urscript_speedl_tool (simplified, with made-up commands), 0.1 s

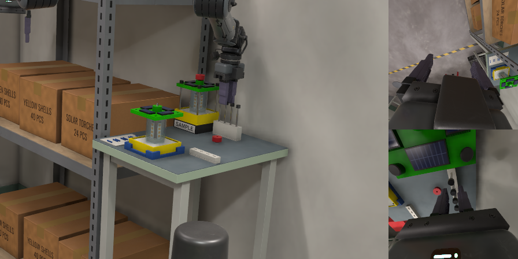R 140 437 2070, 0 100 0, 71 0 70, 24. L -532 267 1931, 0 100 0, 97 0 24, 94. Base. Camera 1339, 2 25 97, 100 -8 0

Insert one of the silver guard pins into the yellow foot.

right: speedl(in_tool([0.000, 0.000, 0.000, 0.00, 0.00, 0.00]), a=5)
right: rq_move(254)
left: speedl(in_tool([0.000, 0.000, 0.000, 0.00, 0.00, 0.00]), a=5)
left: rq_move(0)
set_base([0.000, 0.000, 0.00])
